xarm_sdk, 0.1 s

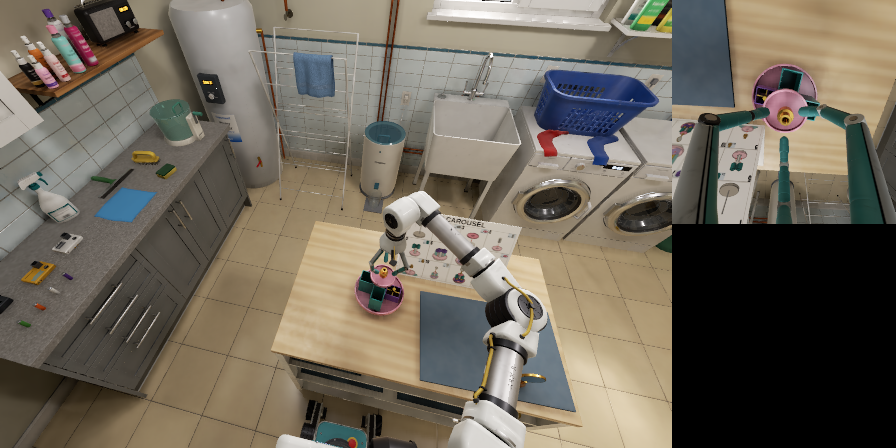R 587 -66 227, 0 0 -100, 45 89 0, 52, tips 0 -32 200, 28 16 199, -28 16 199. Base. Camera 56 8 1112, 61 12 -78, 19 -98 0
arm.set_servo_cartesian([586.9, -66.2, 227.4, 179.9, -0.2, 153.3])
arm.set_gripper_position(250)
arm.move_thumb(0.0, -32.0, 199.8)
arm.move_index(28.4, 15.6, 199.5)
arm.move_middle(-27.6, 16.3, 199.4)
base.move(0.0, 0.0, 0.0)

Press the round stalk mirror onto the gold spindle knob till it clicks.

arm.set_servo_cartesian([571.1, -99.7, 246.0, 179.8, -0.2, 161.2])
arm.set_gripper_position(244)
arm.move_thumb(0.0, -29.1, 199.8)
arm.move_index(26.0, 14.6, 199.4)
arm.move_middle(-25.8, 14.8, 199.4)
